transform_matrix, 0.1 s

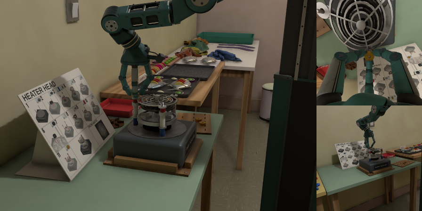R 238 -474 204, 0 0 -100, 88 -47 0, 24, tips 0 -19 151, 17 10 153, -19 11 152. Base. Camera 1165 191 517, -81 -51 -30, -53 85 1
matrix: 0.468 0.884 -0.002 0.238 0.884 -0.468 0.004 -0.474 0.002 -0.004 -1.000 0.204; gripper: 0.024; thumb: 0.000 -0.019 0.151; index: 0.017 0.010 0.153; middle: -0.019 0.011 0.152
base: 0.000 0.000 0.000

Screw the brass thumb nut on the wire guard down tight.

matrix: 0.470 0.883 -0.002 0.238 0.883 -0.470 0.004 -0.474 0.002 -0.003 -1.000 0.205; gripper: 0.029; thumb: 0.000 -0.022 0.151; index: 0.018 0.010 0.152; middle: -0.021 0.012 0.152
